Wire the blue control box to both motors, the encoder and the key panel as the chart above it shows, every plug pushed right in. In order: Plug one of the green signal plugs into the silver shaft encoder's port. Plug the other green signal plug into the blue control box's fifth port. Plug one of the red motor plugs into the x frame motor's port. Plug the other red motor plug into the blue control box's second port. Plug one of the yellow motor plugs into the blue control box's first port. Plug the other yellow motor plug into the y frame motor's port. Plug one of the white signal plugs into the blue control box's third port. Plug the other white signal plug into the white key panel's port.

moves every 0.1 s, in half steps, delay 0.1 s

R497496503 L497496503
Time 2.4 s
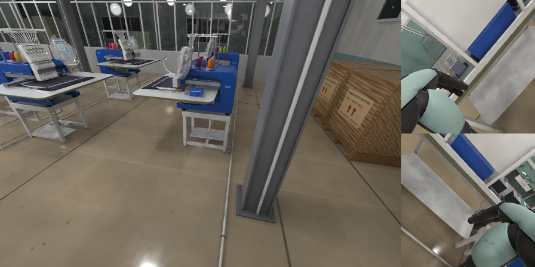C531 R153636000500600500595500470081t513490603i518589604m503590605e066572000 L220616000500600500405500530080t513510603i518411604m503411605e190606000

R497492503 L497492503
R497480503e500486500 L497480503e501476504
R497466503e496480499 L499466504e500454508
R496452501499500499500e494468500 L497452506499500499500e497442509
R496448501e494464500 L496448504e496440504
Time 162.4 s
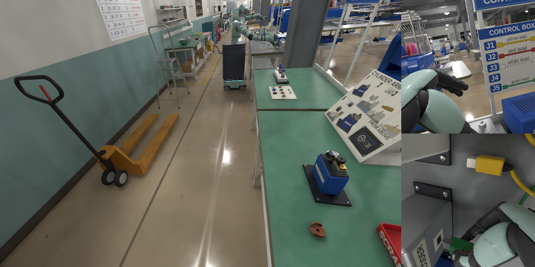C536 R786638992579501561498600501004t513528604i513550605m505538553e682601989 L784570999523571434406535504080t513510603i518411604m503410605e704556999

hold
hold
hold
hold
hold
R500496500
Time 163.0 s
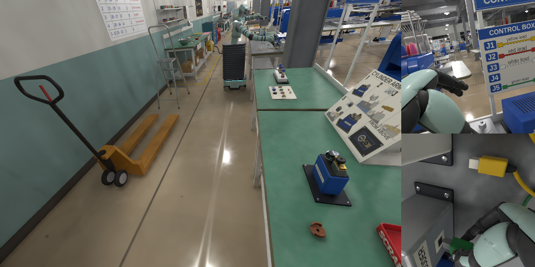C536 R787638992579501561498600501004t513528604i513550605m505538553e682601989 L784570999523571434406535504080t513510603i518411604m503410605e704556999

R501496501
R504496501
R506496500
R507496499
R507496499
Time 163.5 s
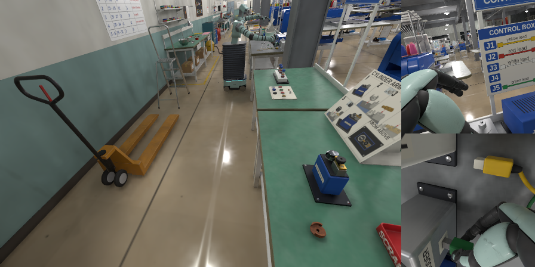C536 R788638992579501561498600501004t513528604i513550605m505538553e684601990 L784570999523571434406535504080t513510603i518411604m503410605e704556999

hold
hold
R506496500t504522491i504479491
R510494499t506532483i507470483m500500501
R511494500t506535481i507467481
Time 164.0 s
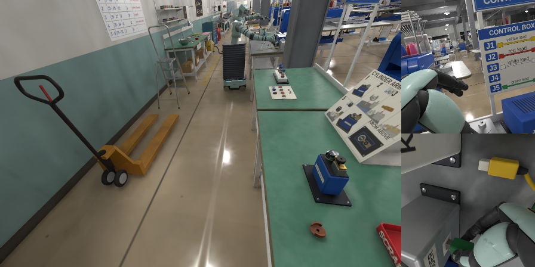C536 R789638991579501561498600501004t512528604i513550605m505538553e686600991 L784570999523571434406535504080t513510603i518411604m503410605e704556999

R511494500i507467480
R514494500t507534481
R517492500i508466479m500500499
hold
hold
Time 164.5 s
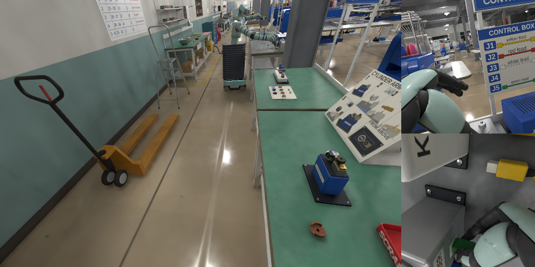C536 R791638991579501561498600502002t511529604i513551605m506538553e690599993 L784570999523571434406535504080t513510603i518411604m503410605e704556999

hold
hold
R500496503
R492498506
R493498504
R494496503
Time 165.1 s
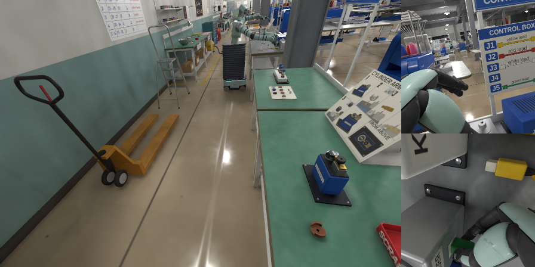C536 R791638991579501561498600501003t513529604i513550605m506538552e688600992 L784570999523571434406534504080t513510603i518411604m503410605e704556999

hold
hold
Rt505527488i506473487
Rt501510497i501490497
Rt500499500i500501500
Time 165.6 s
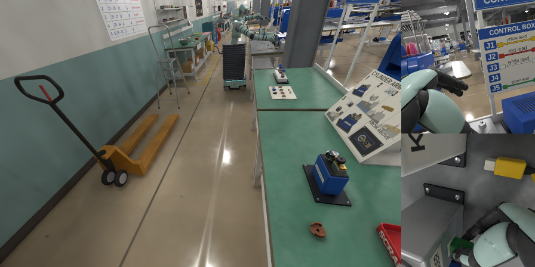C536 R791638991579501561498600501003t513529604i513550605m506538552e687600992 L784570999523571434406534504080t513510603i518411604m503410605e704556999

Rt500499500i500501500
Rt500499500i500502500
Rt500498500i500502500
Rt500495499i500504499m500500501
Ri500504500m500500502
Rt500497500i500502500m500499506
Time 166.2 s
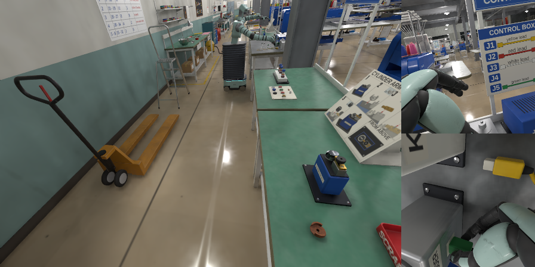C536 R790638991579501561498600501009t513525604i513554606m506538552e687600992 L784570999523571434406535504080t513510603i518411604m503410605e704556999

Rm500500505
R496496499t500497501i500503500m500500505
R490496490
R482494479
R470486476m500500502
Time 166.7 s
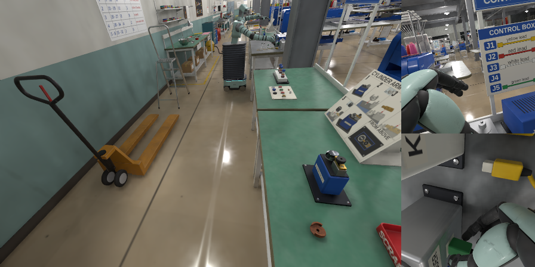C536 R790638990579501561498600501016t513520605i513559606m506537559e687600991 L784570999523571434406535504080t513510603i518411604m503410605e704556999

R459476482496498499500
R446458503490492493500
R438440525486486489500m500500501
R439440541479480484500
R449450548472474480500
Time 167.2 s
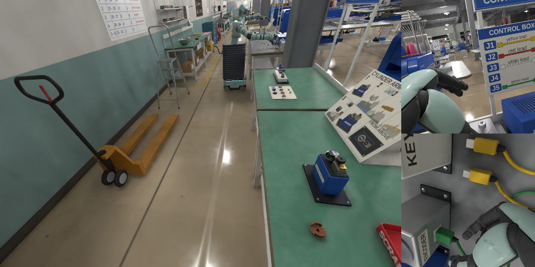C536 R778630989576502565502600495017t513519605i513560606m506537561e672596983 L784570999523571434406535504080t513510603i518411604m503410605e704556999

R467468549467470479500m500499501
R484484547466468477500
R491492545467468476500
R493494544467470476500
R493494544466472477500
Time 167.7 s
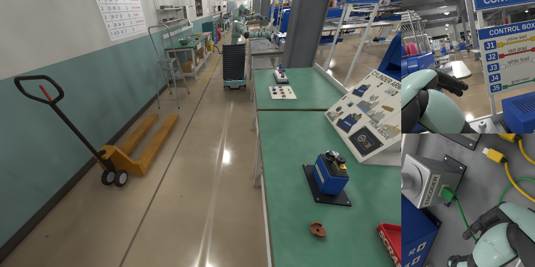C536 R770623999558510581527591469017t513519605i513560606m506536562e663592979 L784570999523571434406534504080t513510603i518411604m503410605e704556999

R491494545466470477500
R491496545467470476500
R493496544467470476500
R493494544466472477500
R493494547466472477500e508504503
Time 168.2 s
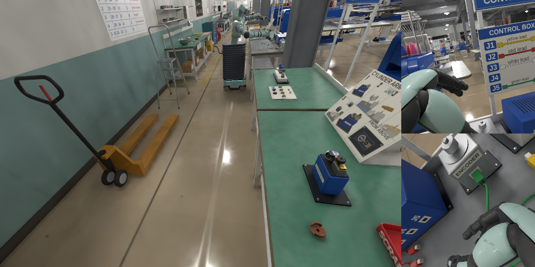C536 R768623999540525588553572455017t513519605i513560606m506536562e663592979 L784570999523571434406535504080t513510603i518411604m503410605e704556999

R493494547466470477500
R493494547466470477500
R494498545466472477500
R494502545466472477500
R499510544467470476500
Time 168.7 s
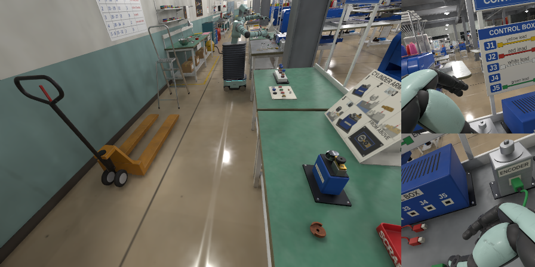C536 R766623999524547585579542455017t513519605i513560606m506536562e665591979 L784570999523571434406535504080t513510603i518411604m503410605e704556999

R504518544467470476500
R508526542467472479500
R508530540469476480500
R508530531475480483500
R507526521483486489500
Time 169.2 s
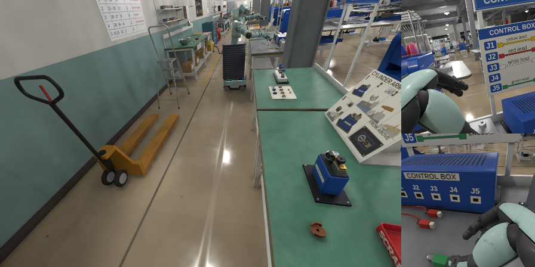C536 R767631999515570570596508472017t513519605i513560606m506536562e671594982 L784570999523571434406534504080t513510603i518411604m503410605e704556999

R506518511492492494500
R506510503
R500504500499500499500
hold
hold
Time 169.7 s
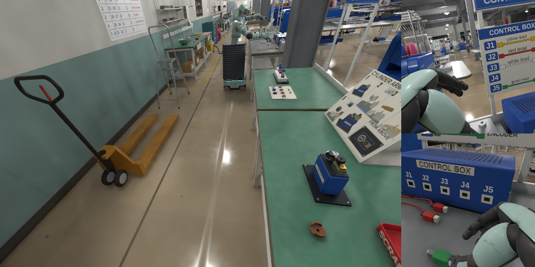C536 R769636999514574565598500479017t513519605i513560606m506536562e674597984 L784570999523571434406535504080t513510603i518411604m503410605e704556999

hold
R500500506
R503502514
R506508523
R507516530501498499500
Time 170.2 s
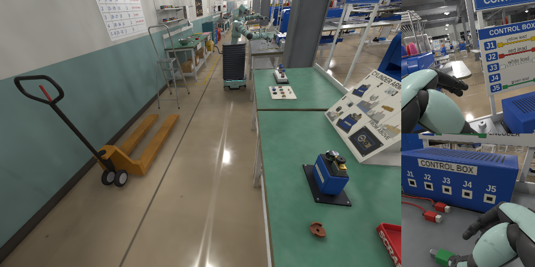C536 R769637999514575565598500479017t513519605i513560606m506536562e674598984 L784570999523571434406535504080t513510603i518411604m503410605e704556999

R507524530
R506528523
R501528513
R499526504
R497518500
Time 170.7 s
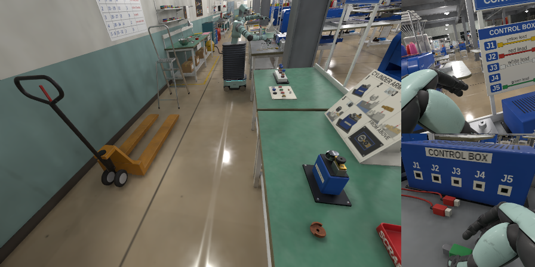C536 R771644999514574566598500480017t513519605i513560606m506536562e678604988 L784570999523571434406534504080t513510603i518411604m503410605e704556999

R497510500
hold
hold
Rt500504500i500496500
Rt500506500i500494500
hold
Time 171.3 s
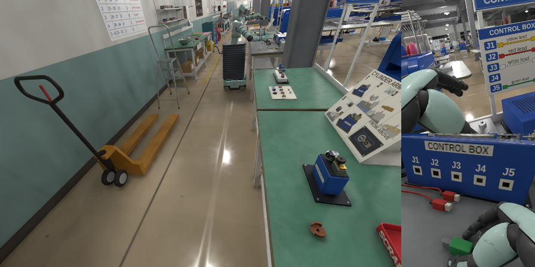C536 R771647999514574566598500480016t513520605i513559606m506536562e677606989 L784570999523571434406535504080t513510603i518411604m503410605e704556999

Rt499505500i500494500
Rt499505500i500494500
Rt499505500i500494500
Rt500501499i500498499
Rt501508497i502492497m500500499
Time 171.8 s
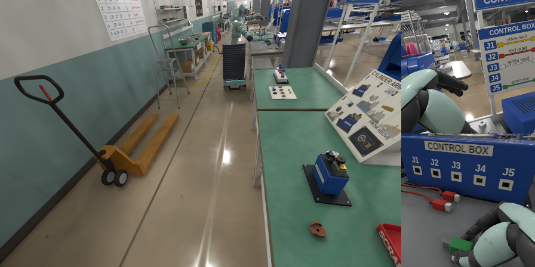C536 R771647999514574566598500480006t513526605i513552606m506536562e677606989 L784570999523571434406535504080t513510603i518411604m503410605e704556999

Rt502514495i503486494m500500497
Rt502519493i503482493
Rt502518494m500500497
Rm500500497
hold
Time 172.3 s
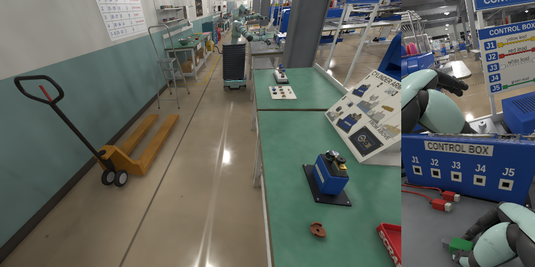C536 R771647999514574566598500480004t513527604i513550605m506536559e677606989 L784570999523571434406534504080t513510603i518411604m503410605e704556999

Rm500500497
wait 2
R497484500m500500498
R499468499
R500446500501502501500
R500426500506504503500m500501498
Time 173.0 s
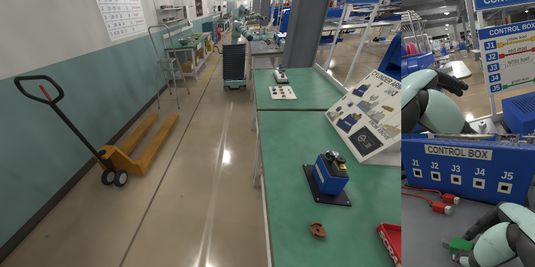C536 R771644999514574566598500479004t513527604i513550605m506537555e677604988 L784570999523571434406535504080t513510603i518411604m503410605e704556999

R501426496511510508500
R504438493518516513500
R507462490525522517500
R508482489531526520500
R508496489533528521500
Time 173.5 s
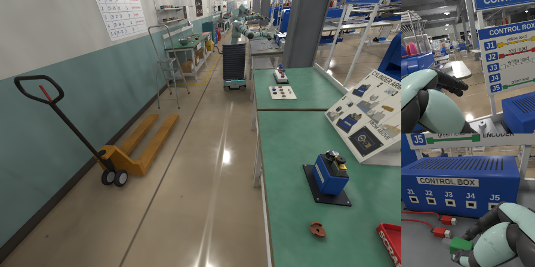C536 R773628999516566574594513468004t513527604i513550605m506538553e678598986 L784570999523571434406535504080t513510603i518411604m503410605e704556999

R510500487534530520500
R509502486534530520500
R507502487534530523500
R508502489534530523500e500526514
R508504489534530523500
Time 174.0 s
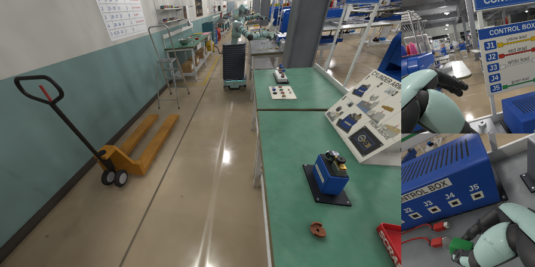C536 R776627999526544586577544454004t513527604i513550605m506538553e678603988 L784570999523571434406535504080t513510603i518411604m503410605e704556999

R507502490533530521500
R507502490533530521500
R507500490534530523500
R507500490534530523500
R507500490533530521500
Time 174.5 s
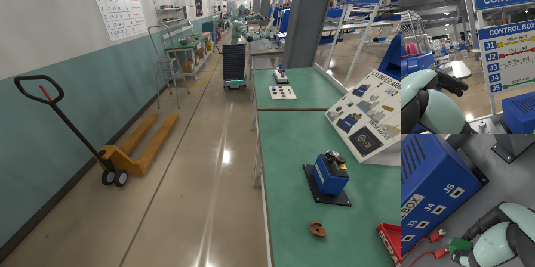C536 R779628999542526587553571454004t513527604i513550605m506538553e677608991 L784570999523571434406534504080t513510603i518411604m503410605e704556999

R507502490533530521500
R507502490534530523500
R508504492534530523500
R513512490534530523500
R517520489533530521500
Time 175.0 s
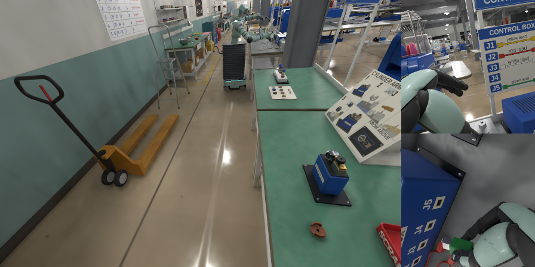C536 R783629999564509576521594472004t513527604i513550605m506538553e678612994 L784570999523571434406535504080t513510603i518411604m503410605e704556999

R524524490531528520500
R528526489528524517500
R528524489521520513500
R523518492513514510500
R516510496506508506500
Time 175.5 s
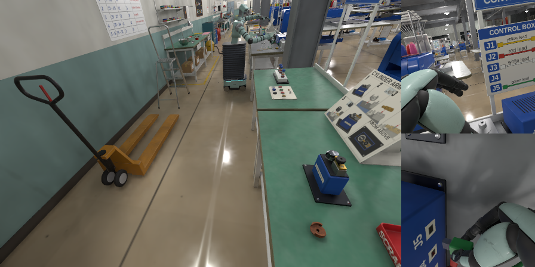C536 R790636999579503561500600496004t513528604i513550605m506538553e682617999 L784570999523571434406534504080t513510603i518411604m503410605e704556999

R508502497501502501500
hold
hold
hold
hold
R507498499503502500500
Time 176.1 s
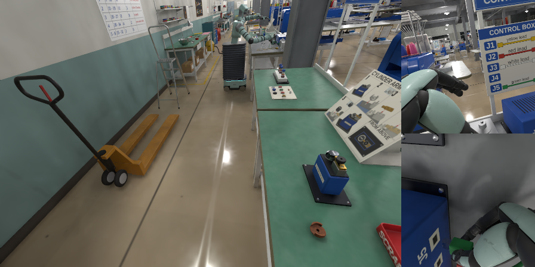C536 R793638999581503558497600499004t513528604i513550605m506538553e684617999 L784570999523571434406535504080t513510603i518411604m503410605e704556999

R513498499504504501500
R508498500
hold
hold
hold
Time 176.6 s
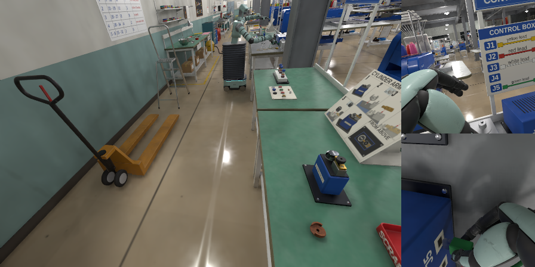C536 R795638999582503557496600501004t513528604i513550605m506538553e686617999 L784570999523571434406535504080t513510603i518411604m503410605e704556999

hold
R500496497
R501496496
R503496497
R506496500
R507496499
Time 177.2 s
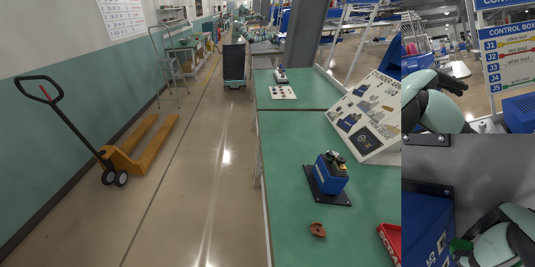C536 R796638999582503557496600501004t513528604i513550605m506538553e687617999 L784570999523571434406535504080t513510603i518411604m503410605e704556999

R506498497
hold
R500496500t504517494i503484494
hold
hold
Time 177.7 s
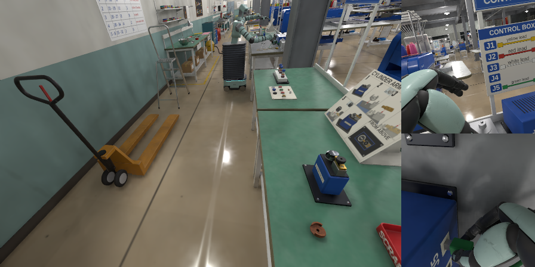C536 R797638999582503557496600501004t512528604i513551605m506538553e688616999 L784570999523571434406535504080t513510603i518411604m503410605e704556999

R506496500t505526489i505475488
R511494497t506533482i507468481
R511494497t506534481i507467480
R511494497
R514494497
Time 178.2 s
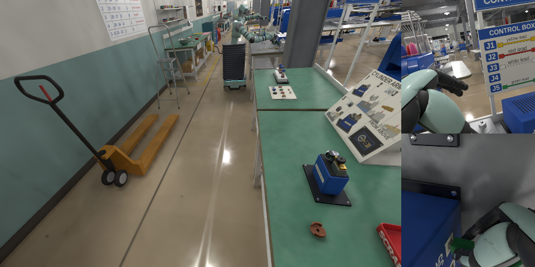C536 R799638999582503557496600501002t512529604i513551605m506538553e690615999 L784570999523571434406535504080t513510603i518411604m503410605e704556999

R517494497
R514494497
hold
hold
hold
R497496500
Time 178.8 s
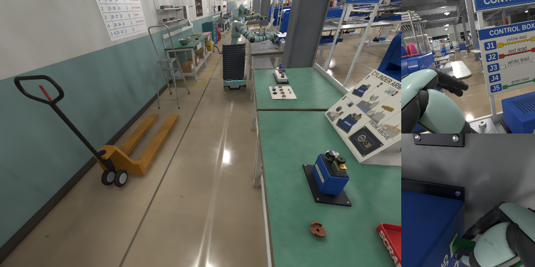C536 R800638999582503557496600501002t511530603i513552605m506538553e691615999 L784570999523571434406535504080t513510603i518411604m503410605e704556999

R489498503
R490498501
hold
hold
hold
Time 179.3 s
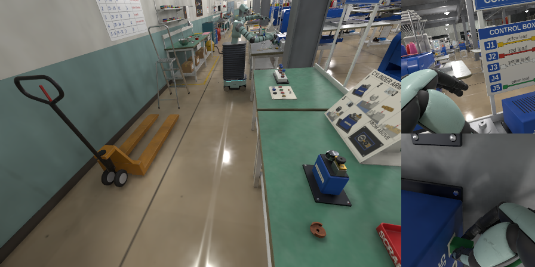C536 R799638999582503557496600501002t513529604i513551605m506538553e690615999 L784570999523571434406534504080t513510603i518411604m503410605e704556999

Ri508465479
Li499500500m500506500
Li498500500m500528495
Li496500500m501547477
Li496500500m501544463
Lm503526466
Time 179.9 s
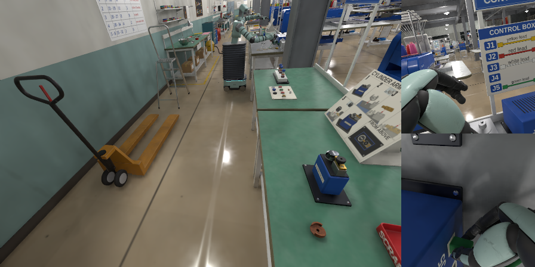C536 R799638999582503557496600501002t514529604i513551605m506538553e690615999 L784570999523571434406534504073t513510603i516411604m502438600e704556999

hold
Lm500502493
Lm500501495
R497496500 Lm500500496
hold
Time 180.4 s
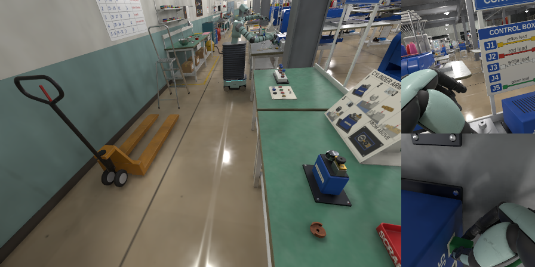C536 R799638999582503557496600501002t514529604i513551605m506538553e690615999 L784570999523571434406534504060t513511603i513412604m505464565e704555999

hold
hold
R497496500
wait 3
Rt504531484i507467481 Li500501500
Rt502516494i503482493 Lt500494501i500506501
Rt500499500i500500501 Lt500489501i500511501
Ri500501500 Lt500488501i500510500
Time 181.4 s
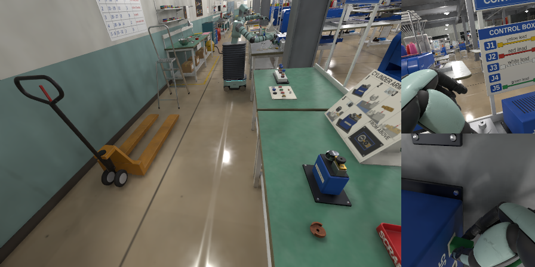C536 R799638999582503557496600501003t514529604i513551605m506538553e690615999 L784570999523571434406534504057t513510604i513416605m505463562e704556999

Rt500499500i500501500 Lt500487500
Rt500498500i500501499 Lt500488500i500507499
Rt500497499i500502499 Lt500488500i500510500
Rt500494500i500504499m500500502 Lt500488500i500511500
Rt500496500m500499506 Lt500490500i500511500
